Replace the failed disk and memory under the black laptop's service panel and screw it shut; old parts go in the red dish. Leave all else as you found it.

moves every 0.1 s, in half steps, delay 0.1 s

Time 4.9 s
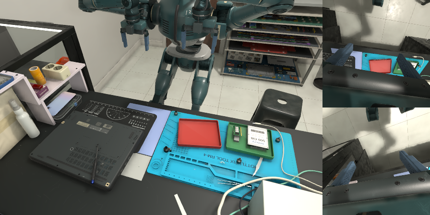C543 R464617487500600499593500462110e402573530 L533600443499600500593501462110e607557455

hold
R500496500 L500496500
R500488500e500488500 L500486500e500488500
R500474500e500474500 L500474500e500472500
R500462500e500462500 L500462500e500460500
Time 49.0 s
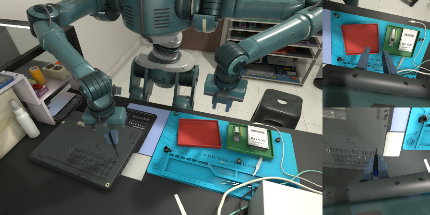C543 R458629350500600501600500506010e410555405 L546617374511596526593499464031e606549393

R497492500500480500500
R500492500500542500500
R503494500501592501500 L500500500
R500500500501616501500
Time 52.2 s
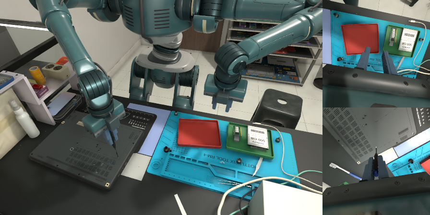C543 R458628350501600501562499579010e421537404 L546617374511596526593499464031e606549393

R500508500
R500514500500492500500
R500512500500450500500
R500508500499406499500
R500508500499384499500
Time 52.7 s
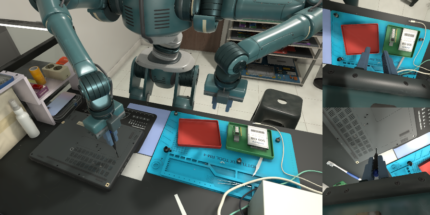C543 R458629350500600501542499591010e420539404 L546617374511596525593499464031e606549393

R500508500499378499500
R500508500499378499500
R500508500499378499500
R500508500500378497500
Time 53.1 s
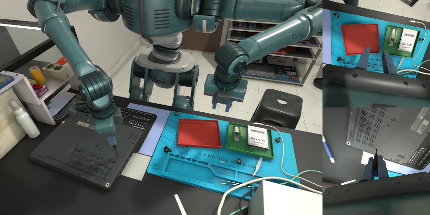C543 R458629350500600501467499594010e417542404 L546617374511596525593499464031e606549393

R500508500500376497500
R500508500499378496500
R500508500497378497500
R500508500497378497500
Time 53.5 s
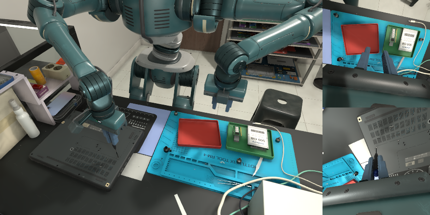C543 R458629350500600501403500524010e414547404 L546617374511596525593499464031e606549393

R500508500499376499500e493514501
R500508500500378497500e496510501
R501508501500378497500
R501508501499378499500
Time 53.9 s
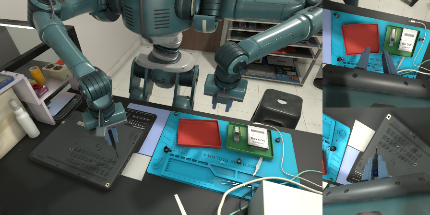C543 R458629350500600501420501440010e413549404 L546617374511596525593499464031e606549393

R501508501499378499500
R500508500500378497500
R500508500500378497500
R500508500500378497500
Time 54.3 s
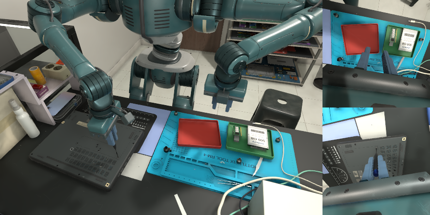C543 R458629350500600501496501400010e412552404 L546617374511596525593499464031e606549393

R500508500500378497500
R499508501500378497500
R499508501500378497500e494508503
R499508501499376499500e494508503
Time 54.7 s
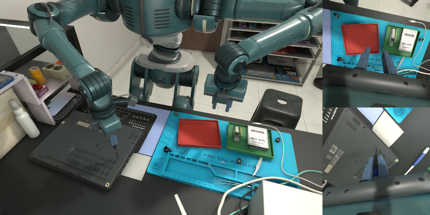C543 R458629350500600501575500434010e411554405 L546617374511596525593499464031e606549393

R500508500499378499500e496510501
R500506500499378499500e497510500
R500506500500386497500
R500500500500428497500
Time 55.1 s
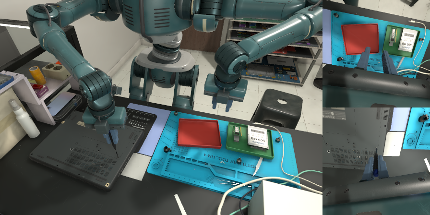C543 R458629350500600500599500516010e410555405 L546617374511596525593499464031e606549393

R500492500500480500500
R500492500500542500500
R500494500501592501500
R499500501501616501500
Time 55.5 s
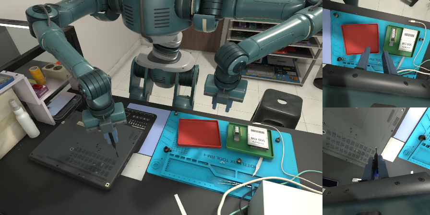C543 R458628350501600501599499514010e410555405 L546617374511596526593499464031e606549393

R500500500501620501500e503488500
R501500501501620501500
R501498499501620501500
R501500499501620501500
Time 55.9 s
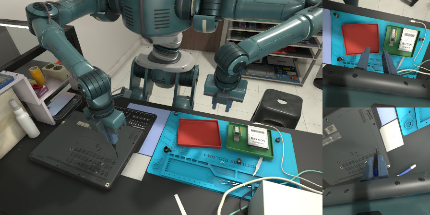C543 R458628350500600501580500441010e410553405 L546617374511596526593499464031e606549393

R500502500501620501500
R500500500501620501500e503488500
R500498500500620503500
R501500499500620503500
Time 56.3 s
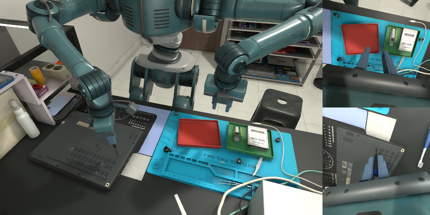C543 R458628350501600501505501400010e411551405 L546617374511596526593499464031e606549393

R500502500501620501500
R500500500501620501500e506486500
R500500500501622501500
R500498500501622501500
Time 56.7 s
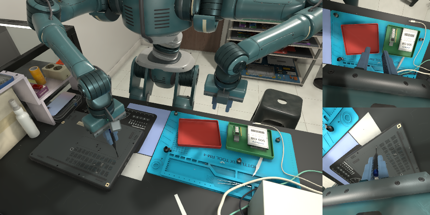C543 R458628350501600501419501441010e413548404 L546617374511596526593499464031e606549393

R499500499501620501500
R500500500500620503500e508482500
R500500500500620503500
R500500500501620501500
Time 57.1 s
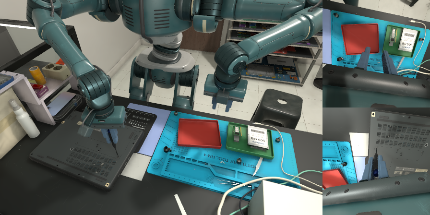C543 R458628350500600500403500526010e414545404 L546617374511596526593499464031e606549393

R500500500501622501500
R499500501501620501500e514478501
R499500501501620501500
R500498500501622501500
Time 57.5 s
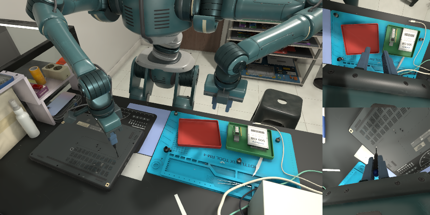C543 R458628350501600500449500586010e416542404 L546617374511596526593499464031e606550393

R500500500501620501500
R500500500501620501500
R500500500501612501500
R500500500501570501500
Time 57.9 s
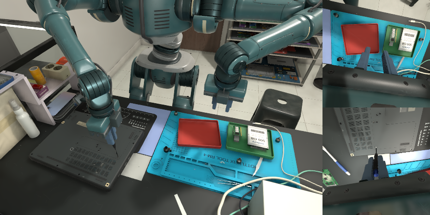C543 R458628350500600501545499590010e420537404 L546617374511596526593499464031e606550393

R500500500500526500500
hold
hold
R499508501
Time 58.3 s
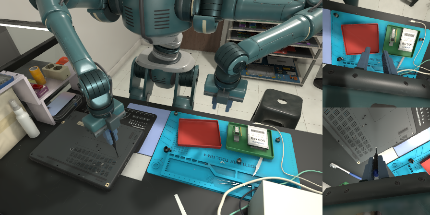C543 R458628350501600500562499578010e421537405 L546617374511596526593499464031e606550393

R497514500500492500500
R499512499500450500500
R499508499499406499500
R500508500499384499500
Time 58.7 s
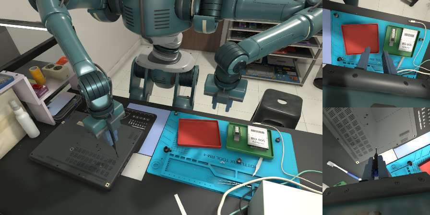C543 R458629350501600501550499586010e420539404 L546617374511596525593499464031e606550393

R500508500499378499500
R500508500499376499500
R500508500499378499500
R500508500499378499500
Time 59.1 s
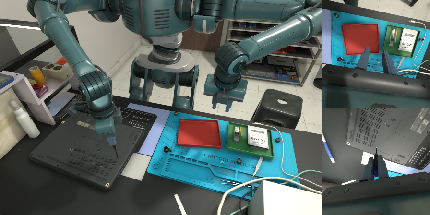C543 R458629350500600501457500590010e416544404 L546617374511596525593499464031e606550393

R500508500499376499500e490514501
R500508500500376497500e493512501
R500508500500378497500e490518501
R500508500499378499500e490518501
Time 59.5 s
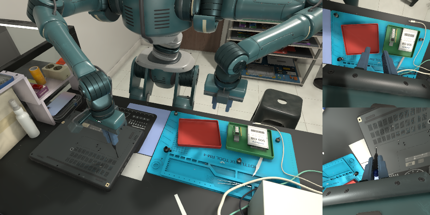C543 R458629350500600501406500535010e415545404 L546617374511596525593499464031e606549393

R500508500499378499500
R500508500499378499500
R500508500500376497500
R499508501500376497500
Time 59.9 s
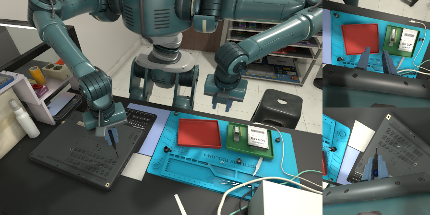C543 R458629350500600501420501440010e413549404 L546617374511596525593499464031e606549393

R499508501499378499500
R499508501499378499500
R499508501499378499500
R499508501499378499500
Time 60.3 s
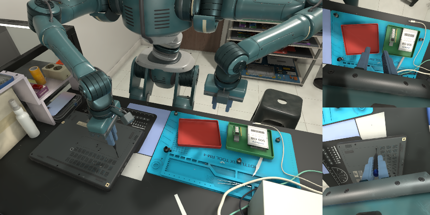C543 R458629350500600501496501400010e411552405 L546617374511596525593499464031e606549393

R500508500499376499500e500506500
R500508500500376500500 Le500500500
R499506501500378500500
R497508500499378499500
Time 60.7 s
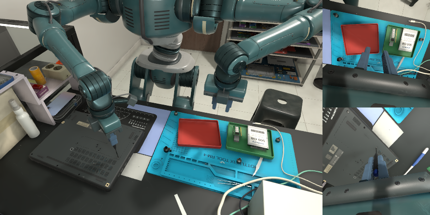C543 R458629350500600500567500426010e411553405 L546617374511596526593499464031e606550394

R497506500500380497500
R499506499499378499500
R500506500499386499500
R500504500500426500500
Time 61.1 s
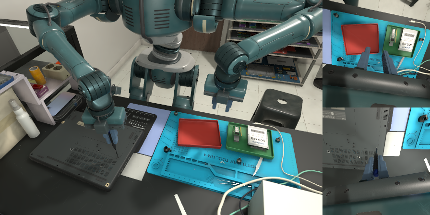C543 R458629350501600501599499515010e410555405 L546617374511596526593499464031e606549393

R499502501500470500500
R496502501
R494500503
R494500503
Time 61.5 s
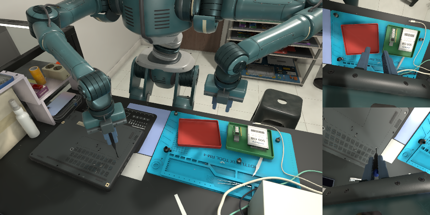C543 R457629350501600501593499537010e409555405 L546617374511596526593499464031e606549393

R494498503
R493496504
R491494502500508503500
R496490501501548501500
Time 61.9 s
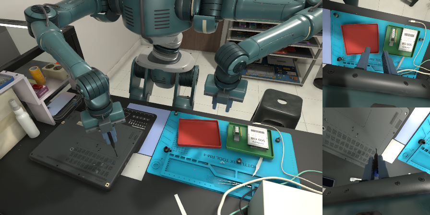C543 R456628350501600501593499537010e408555406 L546617374511596526593499464031e606549393

R499490501501592501500
R496490501501614501500
R494490503501618501500
R493490504501618501500e496478504
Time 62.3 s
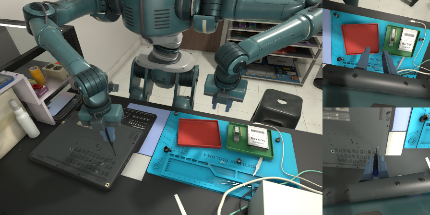C543 R455626351500600501596500471010e407553406 L546617374511596526593499464031e606549393

R491492505501616501500
R487490504501618501500
R486492505501618501500
R486494505500618503500
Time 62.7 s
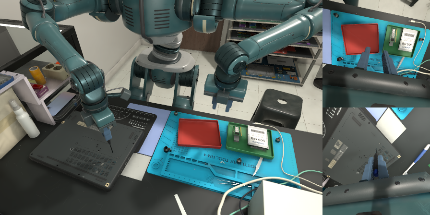C543 R453624352501600501540501408010e406549407 L546617374511596526593499464031e606549393

R484498506501618501500
R483500508501620501500e490484506
R481500506501618501500e491478508
R481498506501618501500
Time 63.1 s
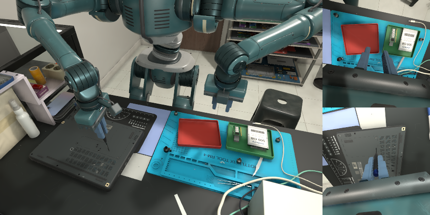C543 R449624353501600501456501410010e404545408 L546617374511596526593499464031e606549393

R481500506501620501500
R481500509501618501500
R481500509500618503500
R483500508501618501500
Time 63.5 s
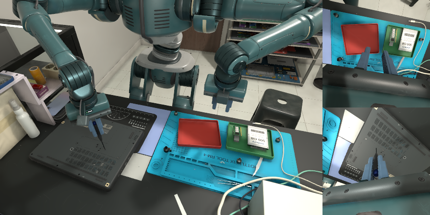C543 R445624354501600501403501476010e401541410 L546617374511596526593499464031e606549393

R483502505501618501500e500478506
R483500505501618501500e503474506
R485500508501618501500
R487500506501618501500
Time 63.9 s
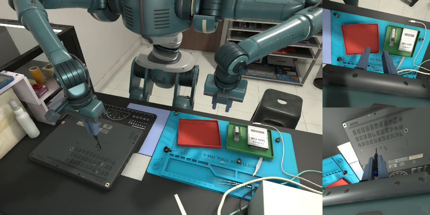C543 R442624356501600500419501558010e401537411 L546617374511596526593499464031e606549393

R488500505501618501500e497494503
R491500502501620501500e497496503
R493502504501618501500e493506501
R496502504501618501500
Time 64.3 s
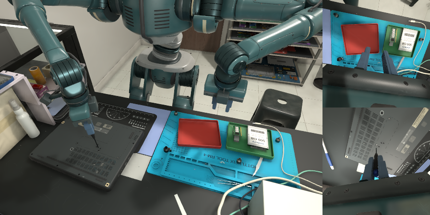C543 R439624357501600500493500600010e400536412 L546617374511596526593499464031e606549393

R497502503501610501500
R499500499501570501500
R500500500
R500500500500504500500
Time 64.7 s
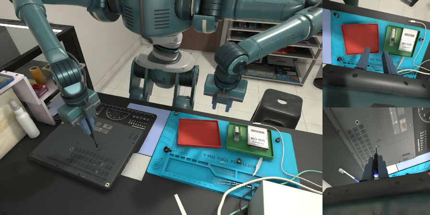C543 R439624357500600500552500586010e401534412 L546617374511596526593499464031e606549393

hold
hold
R500514500
R500530500
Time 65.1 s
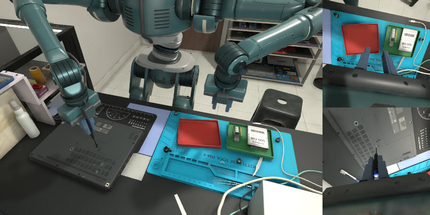C543 R439625357500600500553500585010e402535412 L546617374511596526593499464031e606549393

R500532500
R500522500500492500500
R500510500499452499500
R500508500499408499500
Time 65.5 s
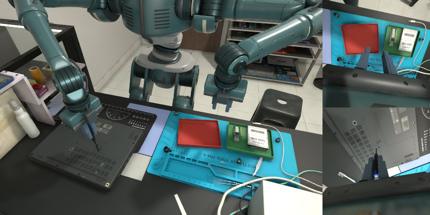C543 R439629357500600501552499586010e402537411 L546617374511596526593499464031e606549393

R500508500500384497500
R500506500500380497500
R500506500499380499500
R500506500499380499500
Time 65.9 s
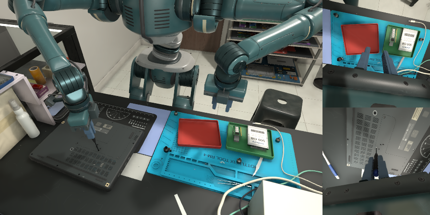C543 R439629357500600501469499595010e399542411 L546617374511596525593499464031e606549393

R500506500499380499500
R499506501499380499500
R499506501499380499500e493514501
R499506501499380499500
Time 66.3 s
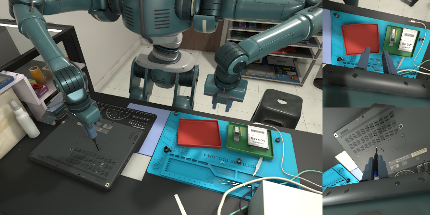C543 R439629357500600501412500547010e397545412 L546617374511596526593499464031e606549393

R500506500499380499500
R500506500499378499500
R500506500499380499500
R500506500499380499500e497512500
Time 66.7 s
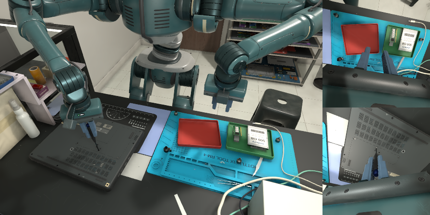C543 R439629357500600500407500463010e396548412 L546617374511596525593499464031e606549393

R499506499499380499500
R499506499499380499500
R497506500499380499500
R499506501499380499500e497510500
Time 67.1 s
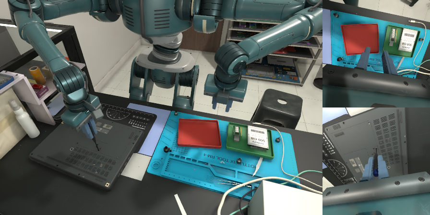C543 R439629357500600501479501402010e394551413 L546617374511596525593499464031e606549393

R499506501499378499500
R500506500499380499500
R499506499499380499500
R499506499499380499500e499504501
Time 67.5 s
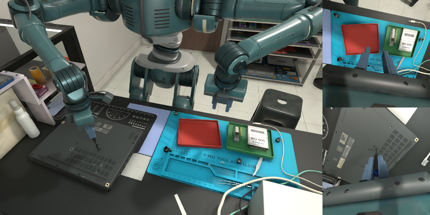C543 R439629357500600501552500415010e394552413 L546617374511596525593499464031e606549393

R499506499499380499500
R500506500499380499500
R500506500499380499500
R499506499499388499500
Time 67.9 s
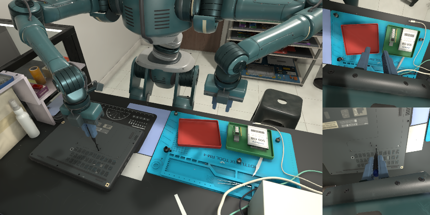C543 R439629357500600501599500485010e393553413 L546617374511596525593499464031e606550393

R499506499499428499500
hold
hold
R500506500
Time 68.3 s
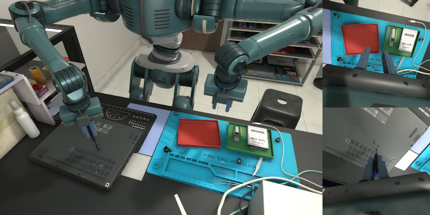C543 R439629357500600501593499538010e393554413 L546617374511596525593499464031e606550393

hold
R500498500
R500492500500506500500
R499490499500548500500
R500494500500594500500e503488497
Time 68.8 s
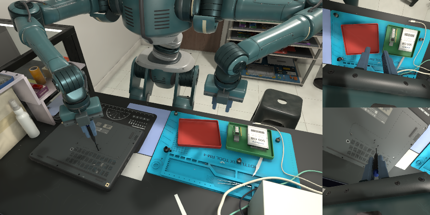C543 R439628357500600501597500524010e393554413 L546617374511596526593499464031e606550393

R500500500501616501500
R501500501501618501500
R500500500501620501500
R500500500501620501500
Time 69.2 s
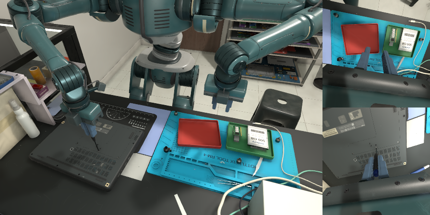C543 R439628357500600501582500442010e393552413 L546617374511596526593499464031e606549393

R500500500501622501500e507484496
R500500500500620503500
R501500499500620503500
R503500500501620501500
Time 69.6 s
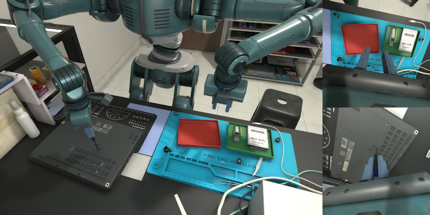C543 R439628357500600501507501400010e394549413 L546617374511596526593499464031e606549393

R500500500501620501500
R499500499501620501500
R500500500500620500500
R500500500500622500500
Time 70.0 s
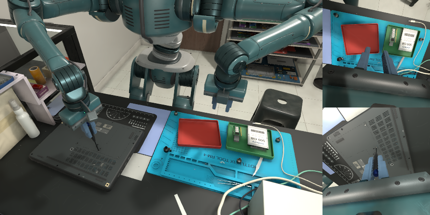C543 R439628357500600501435501424010e395548412 L546617374511596526593499464031e606549393

R499500501501622501500e507480499
R500500500503620503500
R500498500501620501500
R500500500500620503500
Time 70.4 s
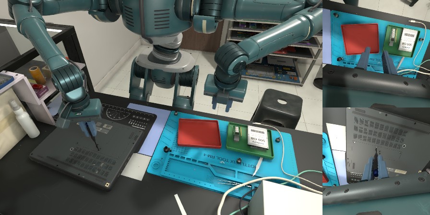C543 R439628357501600501400501502010e396545412 L546617374511596526593499464031e606549393

R499500501501622501500
R500500500501620501500
R500500500501620501500
R500500500501620501500
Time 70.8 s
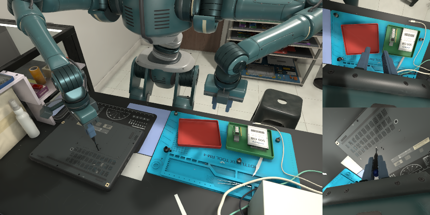C543 R439628357501600500448500586010e398541412 L546617374511596526593499464031e606549393

R500500500501620501500e516478497
R500500500501620501500
R500500500501622501500
R501500501501612501500
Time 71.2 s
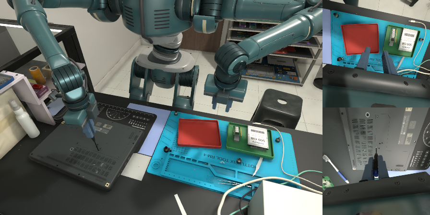C543 R439628357500600500533500594010e401537411 L546617374511596526593499464031e606549393

R500500500501572501500
hold
R500500500
hold
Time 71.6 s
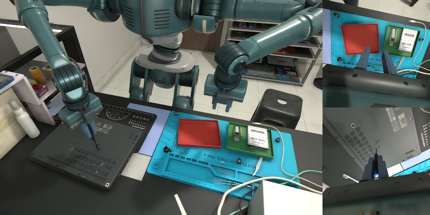C543 R439628357500600501561499579010e403535411 L546617374511596526593499464031e606549393

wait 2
R500508500
R500514500499492499500
R500512500499452499500
R500508500499408499500
